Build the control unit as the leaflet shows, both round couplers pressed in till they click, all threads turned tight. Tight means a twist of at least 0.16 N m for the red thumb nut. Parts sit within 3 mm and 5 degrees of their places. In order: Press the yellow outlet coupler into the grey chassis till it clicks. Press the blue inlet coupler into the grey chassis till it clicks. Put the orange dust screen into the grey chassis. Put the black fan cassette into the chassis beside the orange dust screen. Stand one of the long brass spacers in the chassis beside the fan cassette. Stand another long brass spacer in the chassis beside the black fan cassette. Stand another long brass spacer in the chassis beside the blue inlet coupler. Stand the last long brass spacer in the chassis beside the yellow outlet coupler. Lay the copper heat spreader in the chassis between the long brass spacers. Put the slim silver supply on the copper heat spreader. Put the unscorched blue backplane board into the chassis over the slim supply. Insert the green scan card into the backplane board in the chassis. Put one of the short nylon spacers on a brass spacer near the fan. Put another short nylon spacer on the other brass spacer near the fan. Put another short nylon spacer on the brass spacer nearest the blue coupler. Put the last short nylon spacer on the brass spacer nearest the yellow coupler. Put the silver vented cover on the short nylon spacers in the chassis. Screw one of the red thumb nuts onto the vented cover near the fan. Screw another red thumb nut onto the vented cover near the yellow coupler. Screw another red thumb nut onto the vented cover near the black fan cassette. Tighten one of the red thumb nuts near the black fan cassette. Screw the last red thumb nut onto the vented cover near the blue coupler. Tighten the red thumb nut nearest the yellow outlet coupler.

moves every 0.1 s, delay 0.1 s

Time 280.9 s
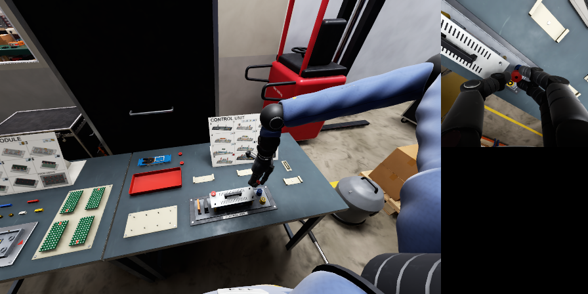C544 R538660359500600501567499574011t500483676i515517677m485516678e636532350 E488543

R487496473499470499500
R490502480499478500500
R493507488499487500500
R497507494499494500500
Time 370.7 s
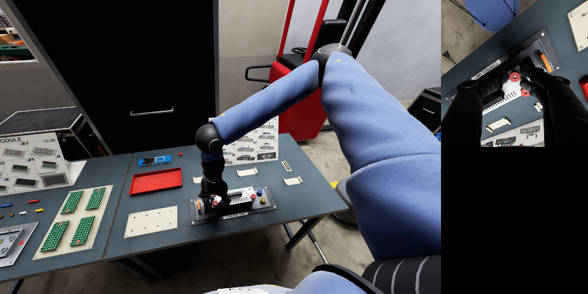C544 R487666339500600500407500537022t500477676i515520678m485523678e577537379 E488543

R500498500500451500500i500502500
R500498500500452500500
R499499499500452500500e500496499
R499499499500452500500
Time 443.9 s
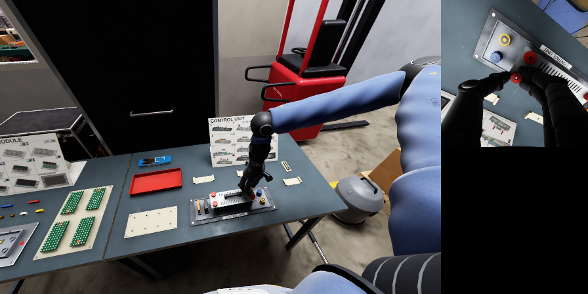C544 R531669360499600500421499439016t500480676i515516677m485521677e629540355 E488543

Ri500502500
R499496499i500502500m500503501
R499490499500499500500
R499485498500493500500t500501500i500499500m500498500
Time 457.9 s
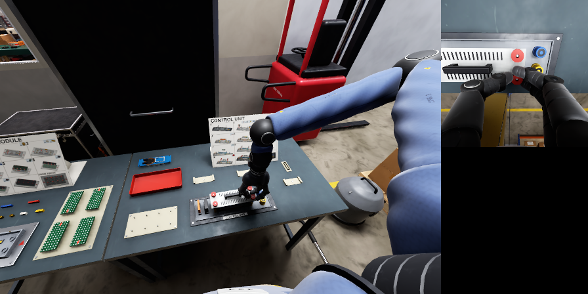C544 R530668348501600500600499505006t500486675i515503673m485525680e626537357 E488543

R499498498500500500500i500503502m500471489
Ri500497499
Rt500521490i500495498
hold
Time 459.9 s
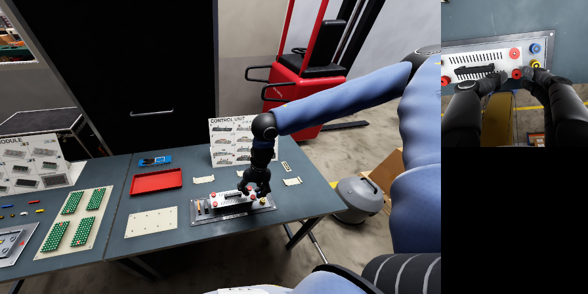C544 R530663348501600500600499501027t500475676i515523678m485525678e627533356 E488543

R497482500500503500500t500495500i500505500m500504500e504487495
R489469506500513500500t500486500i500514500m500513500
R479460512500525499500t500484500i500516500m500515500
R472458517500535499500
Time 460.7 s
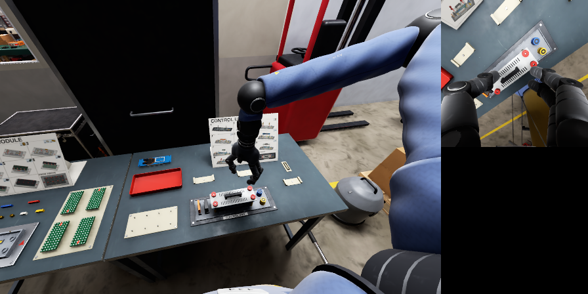C544 R517639358501600500580499440060t500458676i515540678m485540678e618517359 E488543

R490488505500512500500e493483499
R495494501500506500500e499491498
hold
hold
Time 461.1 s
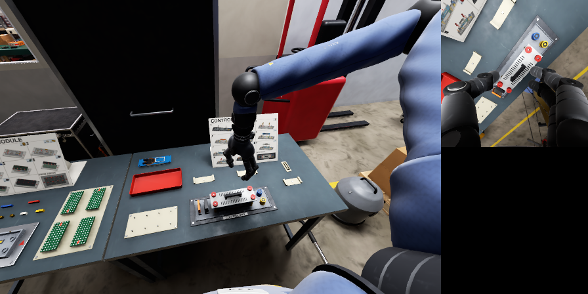C544 R514635360501600499570499428060t500458676i515540678m485540678e613509359 E488543

hold
hold
hold
hold
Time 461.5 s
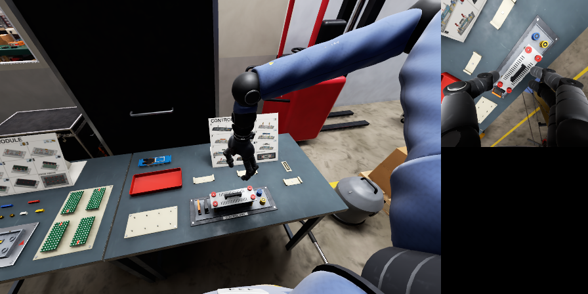C544 R513635360501600499570499428060t500458676i515540678m485540678e613508359 E488543

hold
hold
hold
hold
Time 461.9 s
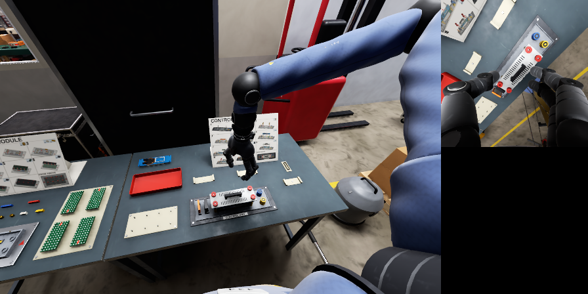C544 R513635360501600499570499429060t500458676i515540678m485540678e613508359 E488543

done
